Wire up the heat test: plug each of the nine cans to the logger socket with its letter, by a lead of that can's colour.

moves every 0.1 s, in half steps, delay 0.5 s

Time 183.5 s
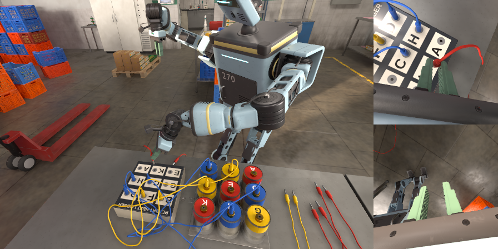C536 R459565525500600500443500582026e476546592 L460638388446584496492500600012e562573373

L500502500502498501500
L500508494
L503514488499500502500
L502516490
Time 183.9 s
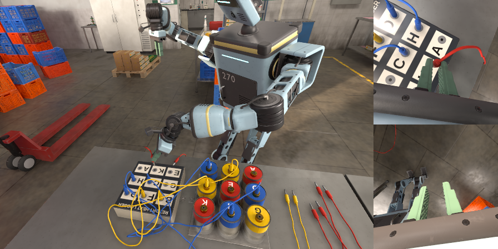C536 R459565525500600500442500582026e476546592 L460638388445584496492500600012e562573373

L501516498
L500514500
L500512500
L500512500
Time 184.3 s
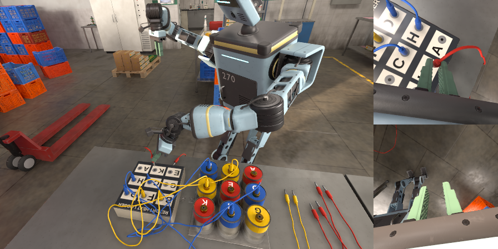C536 R459565525500600500442500582026e476546592 L460639387445584496492499600012e562574373

L500510500
hold
L500502500502500501500
hold
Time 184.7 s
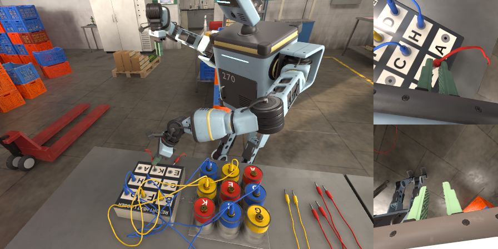C536 R459565525500600500442500582026e476546592 L460643386445583496492500600012e562576373

hold
L501500503
L501504503
L501508503
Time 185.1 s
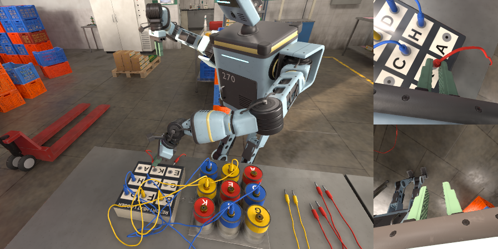C536 R459565525500600500442500582026e476546592 L460644386444583495492500600012e562576373

L499512502
L499512502
L501510503
L501512503
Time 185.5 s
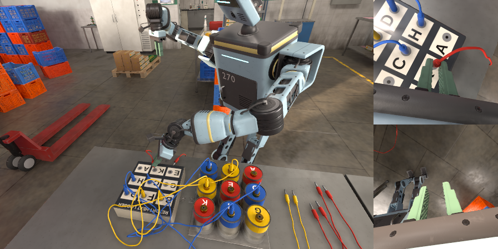C536 R459565525500600500442500582026e476546592 L460644386444583496492500600012e562577373

L499516502
L499518502501500498500
R500500500 L499516502
L499516502
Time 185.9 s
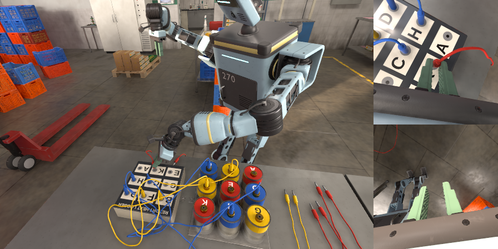C536 R460565525500600500442500582026e476546592 L460646386444583496492500600012e562578374

L499520502
L499524502
L501526503
L501524503
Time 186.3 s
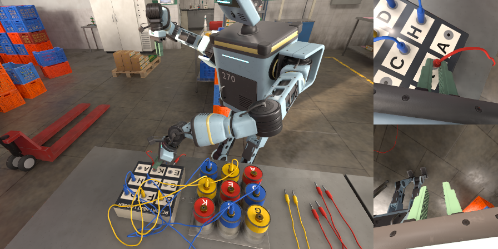C536 R460565525500600500442500582026e476546592 L460648386444583495492500600012e562579374

L501524503
L501524503
L501524503
L501524503
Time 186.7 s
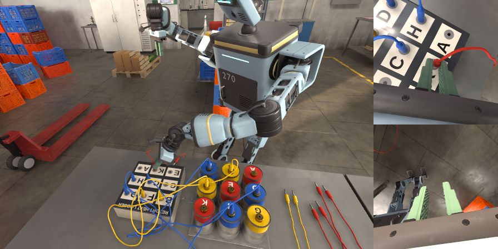C536 R460565525500600500442500582026e476546592 L460649386444583495492500600012e562580374

hold
hold
L501516503
L501510503502500496514
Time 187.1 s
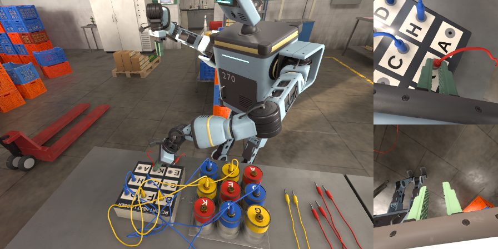C536 R460565525500600500442500582026e476546592 L460651386443582495492500600012e562581375

L501508503
hold
hold
L505494498
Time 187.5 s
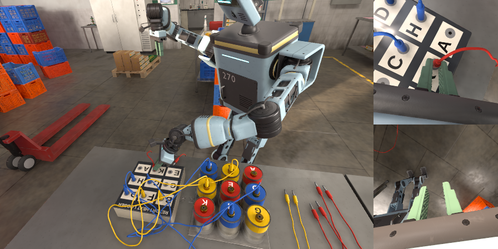C536 R460565525500600500443500582026e476546592 L460651386443582495492500600012e562581374

L524472499
L545444501
L550418503499504497500
L546410504501508492500e536440469
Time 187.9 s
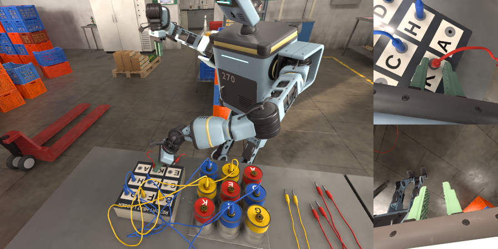C536 R460565525500600500443500582026e476546592 L460652387444583495492500600026e562581375

L541428506499524480500
L538454507498540469500
L538476507498548462500
L538488507496550462500
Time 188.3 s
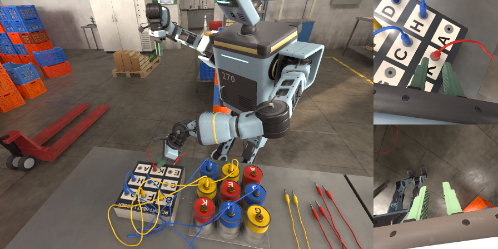C536 R460565525500600500442500582026e476546592 L467641387444583496493500600026e569575368

L541496506491550464500
L541496506487550464500
L539496505484550465500
L535496504481550468500e466476525
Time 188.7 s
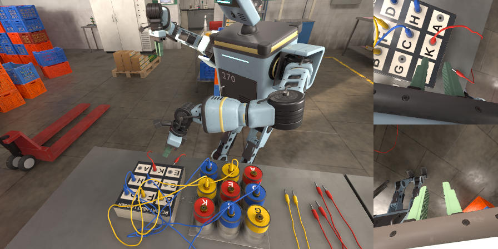C536 R459565525500600500443500582026e476546592 L476629388462592506517500599026e570565367

L535496504477550471500
L534494505475550472500
L531496508471550475500
L527496509470550477500
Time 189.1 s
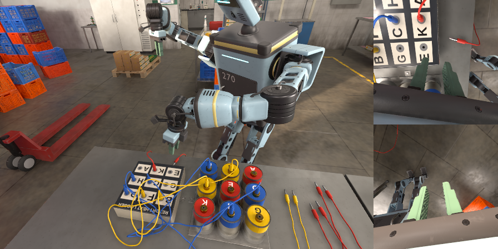C536 R460565525500600500442500582026e476546592 L484628389490599507552499586026e564562371

L521500511467550480500
L516504513466550484500e473478528
L513514516466548488500e474480531
L508522516465548490500
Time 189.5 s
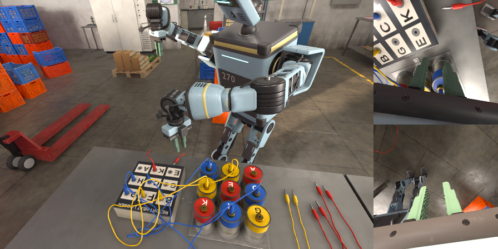C536 R460565525500600500442500582026e476546592 L492626391510599488580499561026e558558376

L503528519464550494500
L500536522465550496500
L494534521464548503500
L488532523464548505500
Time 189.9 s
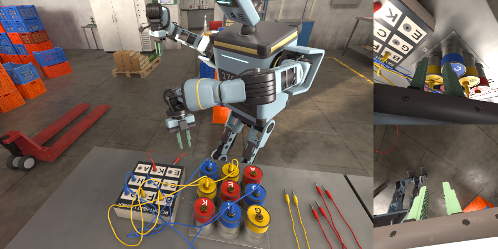C536 R459565525500600500443500582026e476546592 L495628394513591460596499528026e553554381

L485536531465550507500
L482542538468548511500
L477560551477534510500
L472576562486520507500e466582555
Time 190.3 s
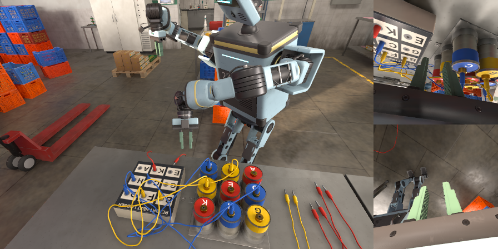C536 R459565525500600500442500582026e476546592 L495634398495576435600499491026e547554389

L470582568494510504500e480606550
L472582564e493614543
L475564550e503596536
L483550536e506574528
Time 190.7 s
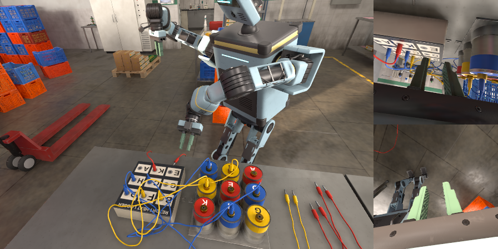C536 R460565525500600500443500582026e476546592 L491644406468558425592499460026e539561399

L489524517e507536516
L498510506
hold
hold
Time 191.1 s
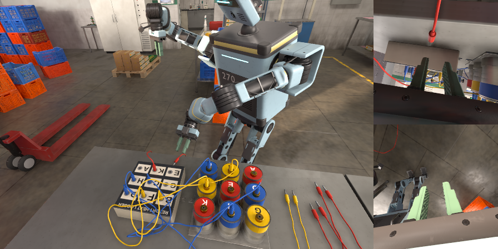C536 R459565525500600500442500582026e476546592 L485661419464555425590499456026e537583409

L494512482500502500496e508514486
L488522467501502503500e517528479
L487526464e516524483
L487516473
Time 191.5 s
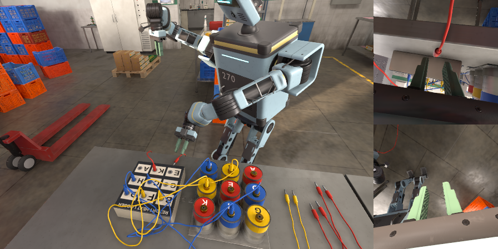C536 R460565525500600500442500582026e476546592 L484664422464555425590499456026e538588411

L493514486
L497512497
L499512502
L500510500
